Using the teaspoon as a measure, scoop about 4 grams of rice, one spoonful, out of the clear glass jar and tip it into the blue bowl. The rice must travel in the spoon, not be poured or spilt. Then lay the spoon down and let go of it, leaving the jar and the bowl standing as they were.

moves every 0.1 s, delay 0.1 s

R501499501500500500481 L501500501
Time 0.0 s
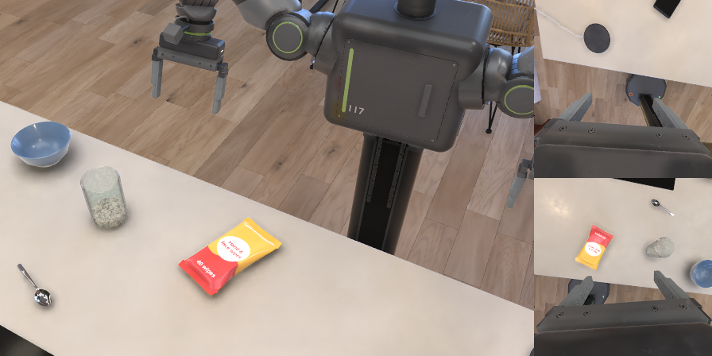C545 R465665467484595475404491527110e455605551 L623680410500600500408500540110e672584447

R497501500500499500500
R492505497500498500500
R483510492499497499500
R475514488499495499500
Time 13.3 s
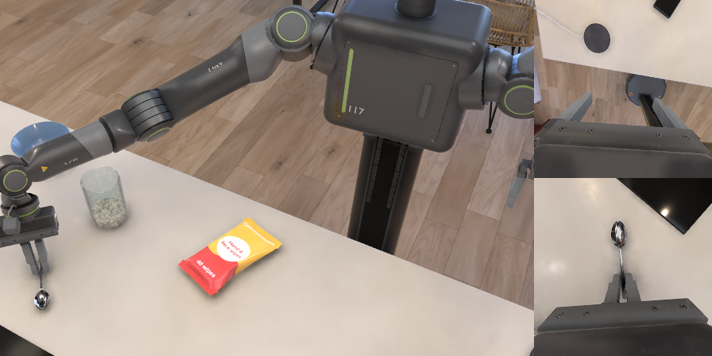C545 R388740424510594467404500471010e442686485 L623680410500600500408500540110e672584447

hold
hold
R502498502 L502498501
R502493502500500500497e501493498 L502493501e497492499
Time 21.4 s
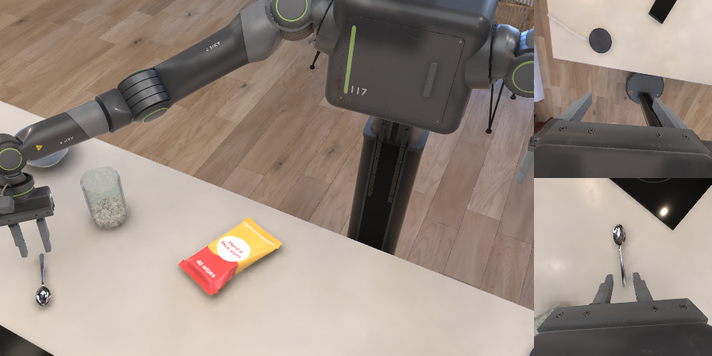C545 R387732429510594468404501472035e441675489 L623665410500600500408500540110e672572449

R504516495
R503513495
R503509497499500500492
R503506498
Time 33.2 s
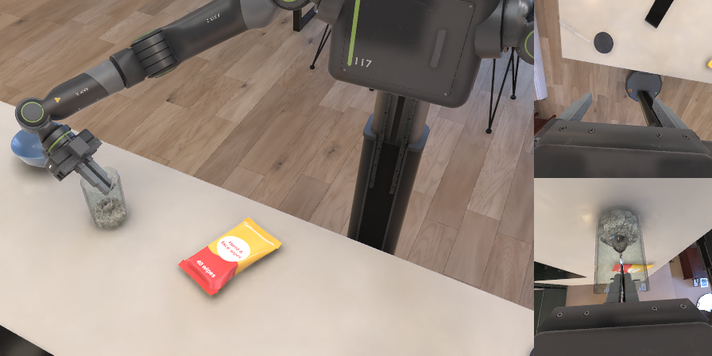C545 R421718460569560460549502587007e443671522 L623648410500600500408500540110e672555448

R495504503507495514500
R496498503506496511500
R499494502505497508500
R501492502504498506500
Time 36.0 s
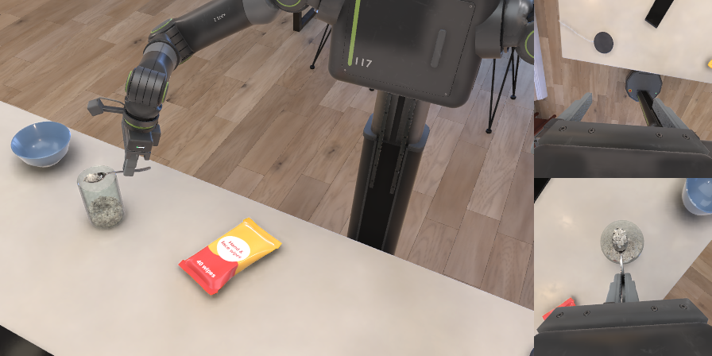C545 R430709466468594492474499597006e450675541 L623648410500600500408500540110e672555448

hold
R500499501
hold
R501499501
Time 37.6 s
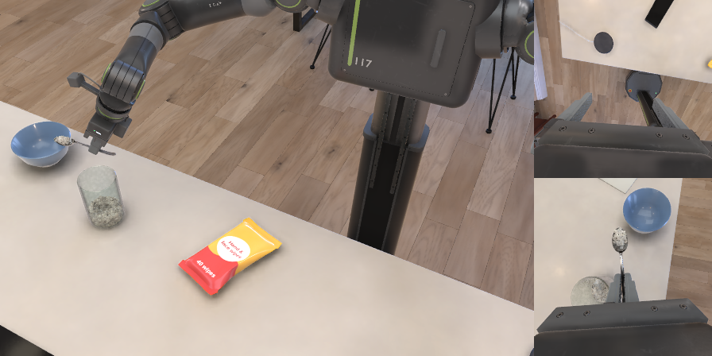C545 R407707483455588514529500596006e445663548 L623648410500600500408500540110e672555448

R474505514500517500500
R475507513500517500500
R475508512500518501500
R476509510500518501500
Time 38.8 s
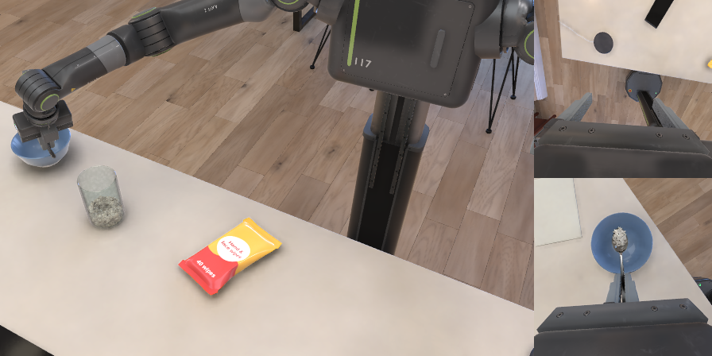C545 R377717497477593528584505554006e441664533 L623648410500600500408500540110e672555448

R500496502482502498500
R501497502482501498500
R501497502482500498500
R501497502482500499500
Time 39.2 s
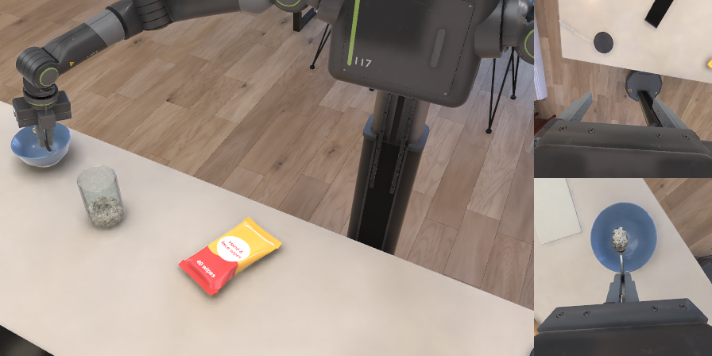C545 R376717498480598502586517549006e440655545 L623648410500600500408500540110e672555448

R502497503482500499500
R502497505482499499500
R502496505482499499500
R502495505482500499500
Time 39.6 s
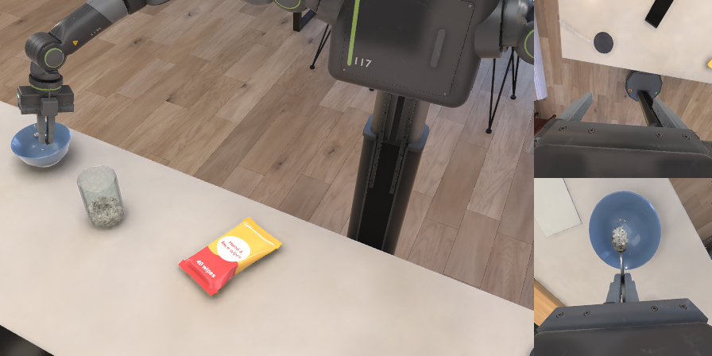C545 R376716499481595475586529543006e442644556 L623648410500600500408500540110e672555448

R501495505482500498500
R501496506482500498500
R501496507481500499500
R501496508481500499500
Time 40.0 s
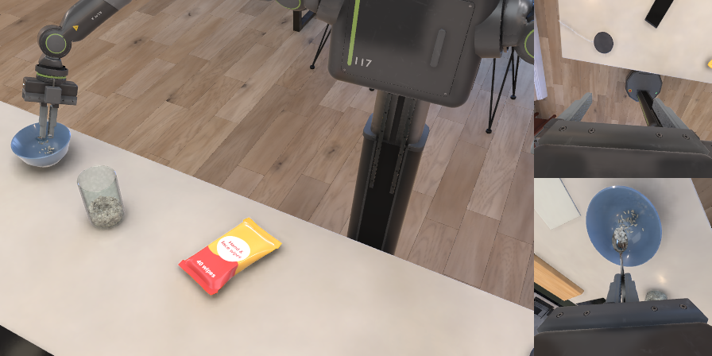C545 R376715501482585451586538534006e444638562 L623648410500600500408500540110e672555448

R501496508482500499500
R501496507482500499500
R501496507482500499500
R501496507481500499500
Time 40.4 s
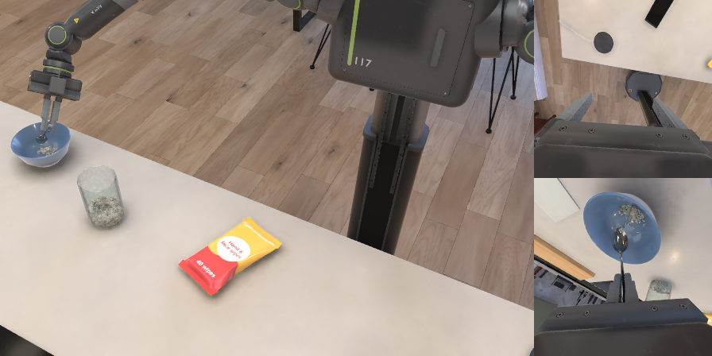C545 R376713505482566427587546520006e447643566 L623648410500600500408500540110e672555448

R501495508481501499500
R501496509482502499500
R502497508482502500500
R502498508482503500500
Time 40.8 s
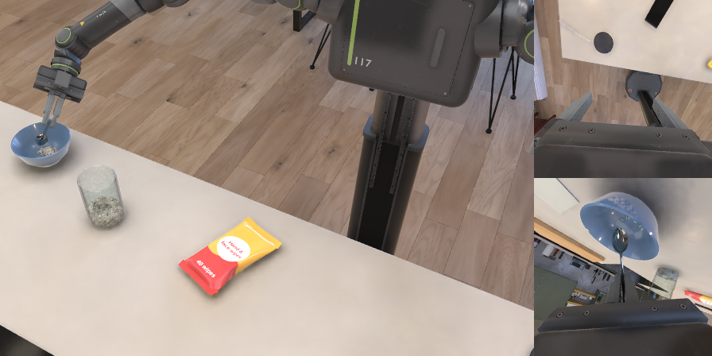C545 R376712508481546413587549507006e450651566 L623648410500600500408500540110e672555448

R501498507483503500500
R501498506485504500500
R501499505487504500500
R502499504493502500500
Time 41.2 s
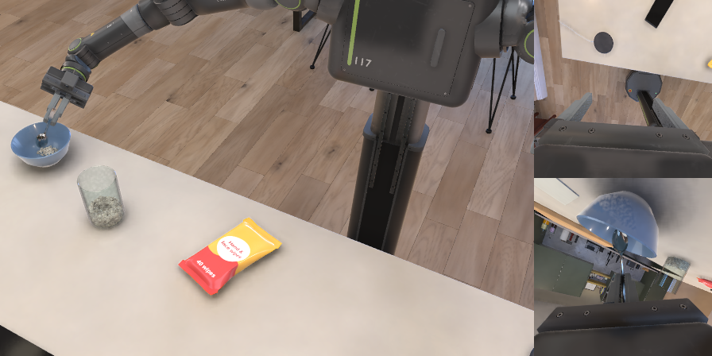C545 R376712512475522406586549488006e453663562 L623648410500600500408500540110e672555448

R502499501498501500500
hold
hold
R502494499505499500500
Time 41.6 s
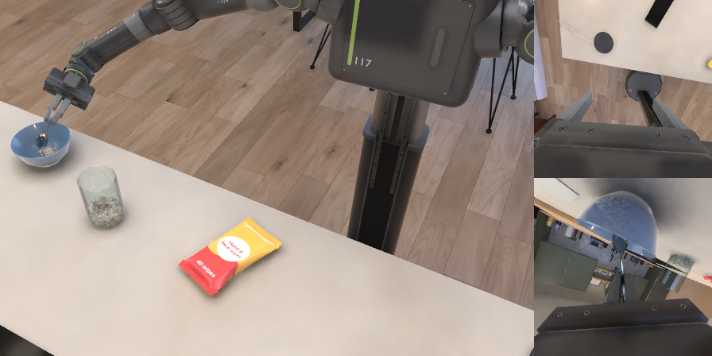C545 R376712512474520405586549487006e453664562 L623648410500600500408500540110e672555448

R503489495510498500500
R504485493513498500500
R506484491516498501500
R506484490518497501500
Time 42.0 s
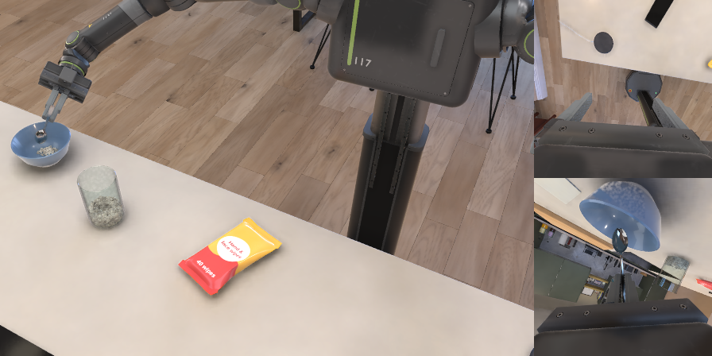C545 R377707509477538410587550499006e451648570 L623648410500600500408500540110e672555448

R506485490518497500500
R506486491518497500500
R506487491517496501500
R506489492513492503500
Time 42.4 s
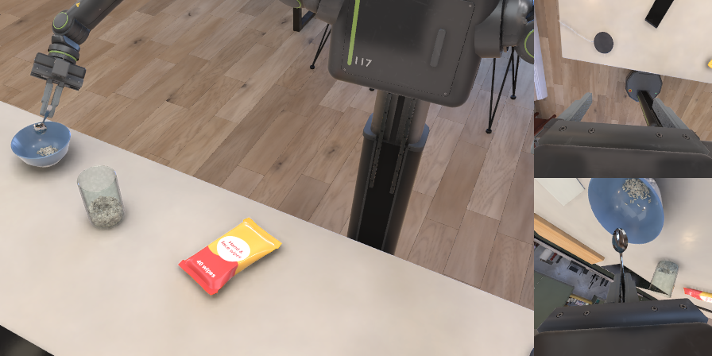C545 R379701504482561423586547517006e446627567 L623648410500600500408500540110e672555448

R505491492510488505500
R502495491509487507500
R499499490508487509500
R497503488508487509500
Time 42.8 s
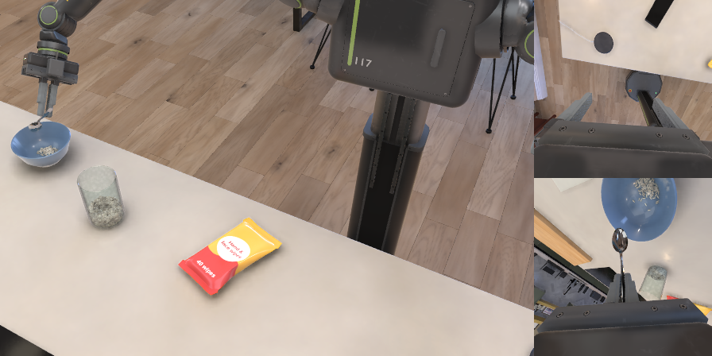C545 R379700500488570429578550537006e444624564 L623648410500600500408500540110e672555448

R496505487509488510500
R495507485509489511500
R495509484508489512500
R496512484509489512500
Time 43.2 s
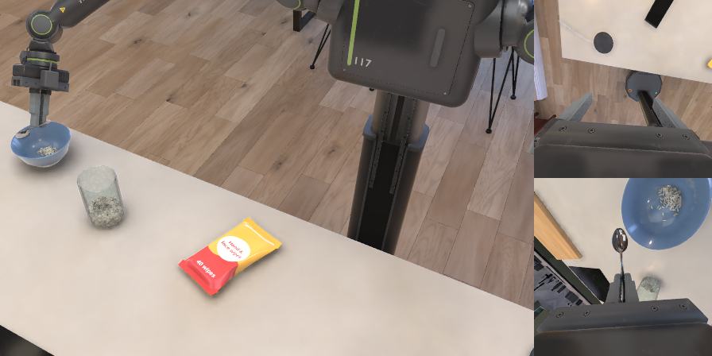C545 R376703494490577437561554557006e443632561 L623648410500600500408500540110e672555448

R496513484510489511500
R495514484510490510500
R495515484511490510500
R496515485512490511500
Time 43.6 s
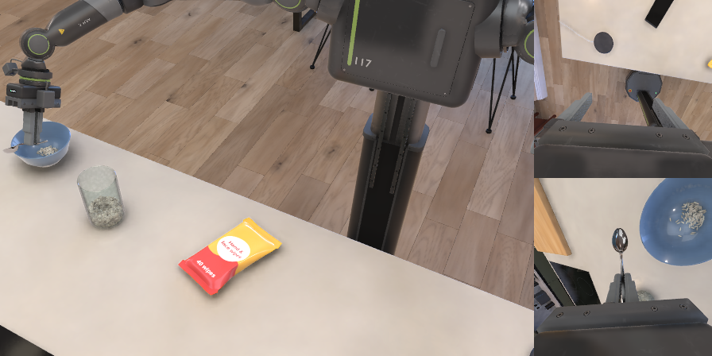C545 R373710485486585450540551576006e441647552 L623648410500600500408500540110e672555448

R496516485512491511500
R496516484512491510500
R495516484512491510500
R495517484513491510500
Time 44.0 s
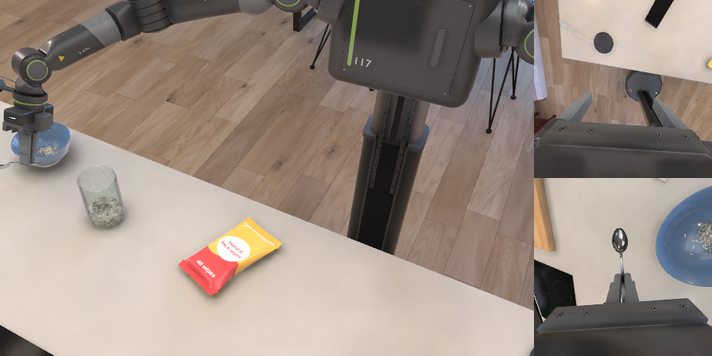C545 R371717479480590462523542588006e440655544 L623648410500600500408500540110e672555448

R496517483513491510500
R496516483513492510500
R497515483513492510500
R497515486513492510500
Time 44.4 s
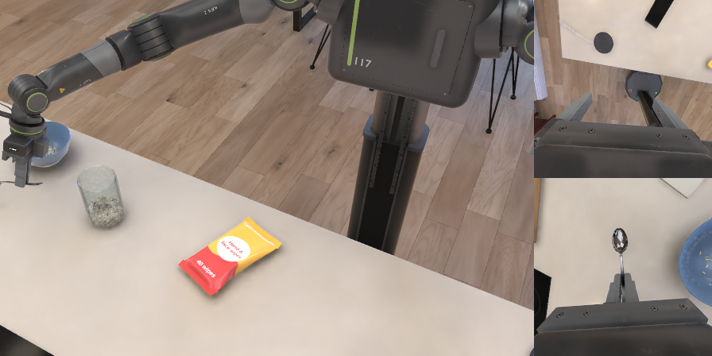C545 R368725471472593477506525597006e441665530 L623648410500600500408500540110e672555448

R498516488513492510500
R499517493513492509500
R499517497512493508500
R500514499507496505500
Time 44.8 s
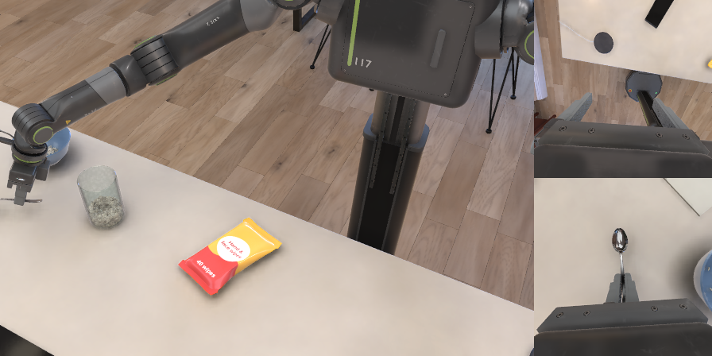C545 R366733466462592492492505600006e444672517 L623648410500600500408500540110e672555448

R501512500503499502500
R501511502501500501500
R502509501
R501504501
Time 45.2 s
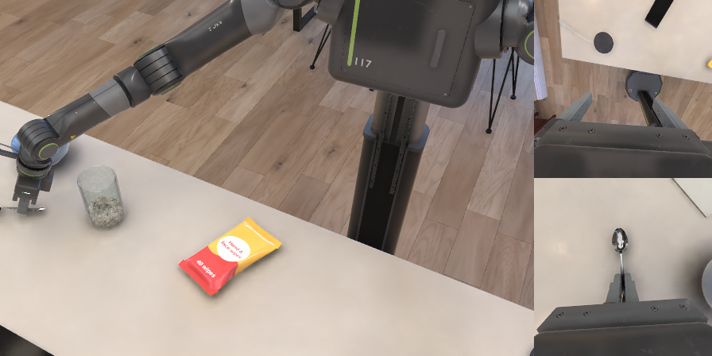C545 R366739466459591496489500599006e446675512 L623648410500600500408500540110e672555449

hold
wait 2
R502499501500500500534
hold
hold
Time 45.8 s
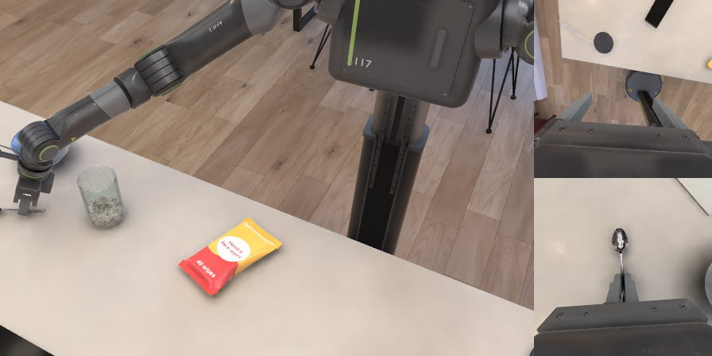C545 R366740466459591496489500599006e446676512 L623648410500600500408500540110e672555448

hold
hold
hold
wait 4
R502495500
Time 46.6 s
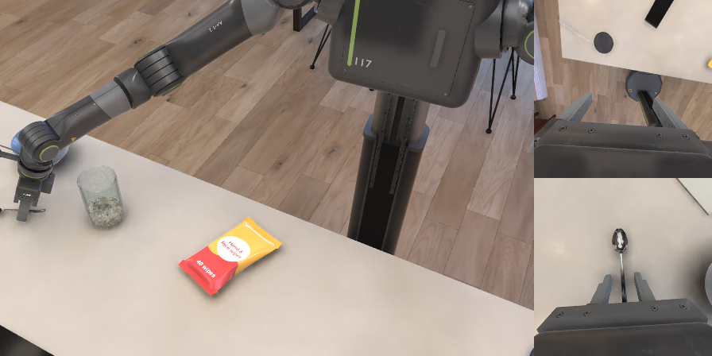C545 R366740466459591496489500599040e446676512 L623648410500600500408500540110e672555448

R503489501
R505482502
R507475502
R509470502
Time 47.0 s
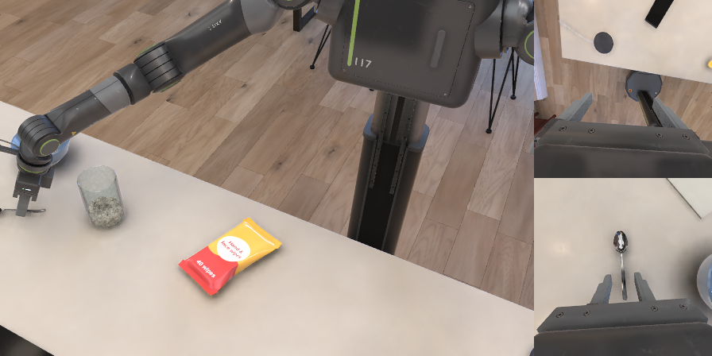C545 R367735466459591496489500599040e446675515 L623648410500600500408500540110e672555448

R509467502
R509468502
R508469501
R507473501
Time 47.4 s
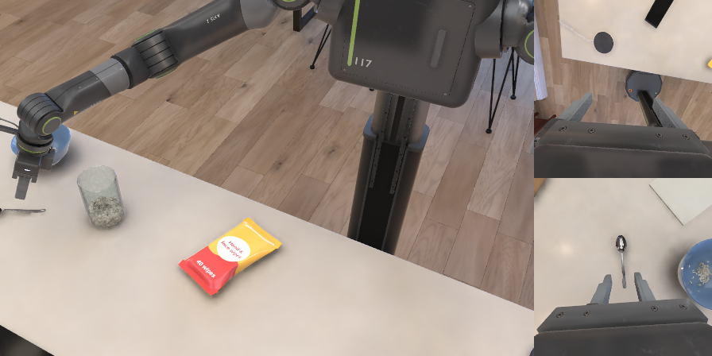C545 R371721467459591496489500599040e444671522 L623648410500600500408500540110e672555448

R505479501
R504488501
R502495501
hold
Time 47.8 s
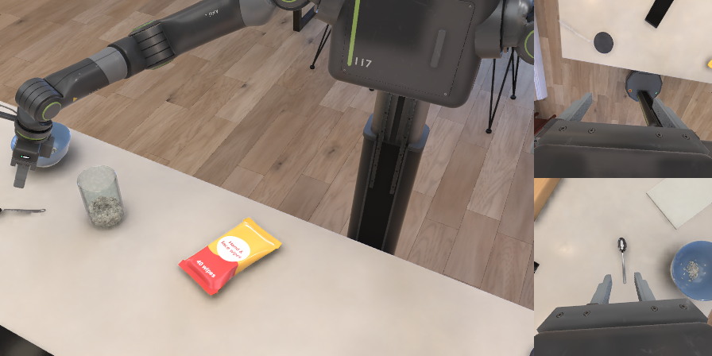C545 R372714466459591496489500599040e442668525 L623648410500600500408500540110e672555448

hold
hold
R502498501
hold
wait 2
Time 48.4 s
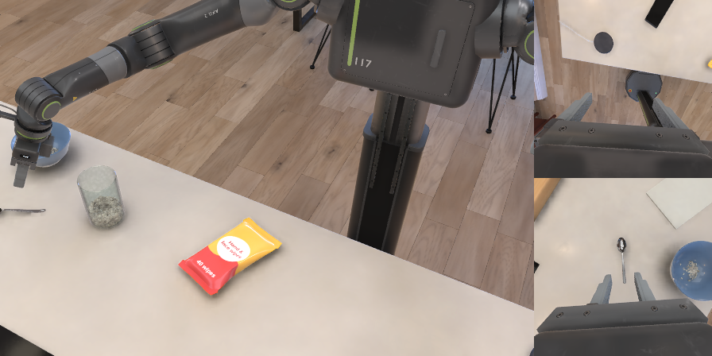C545 R372714467459591496489500599040e442667525 L623648410500600500408500540110e672555448

hold
hold
hold
hold
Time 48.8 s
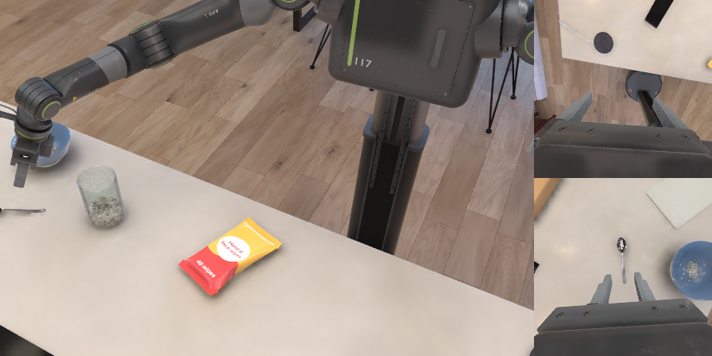C545 R372714467459591496489500599040e442667525 L623648410500600500408500540110e672555448

hold
hold
hold
hold
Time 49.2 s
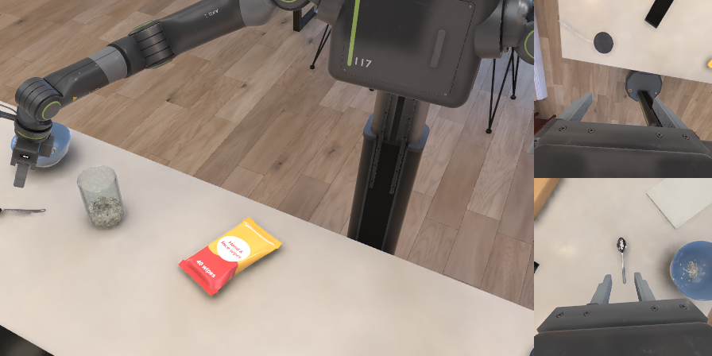C545 R372714467459591496489500599040e442667525 L623648410500600500408500540110e672555448

done
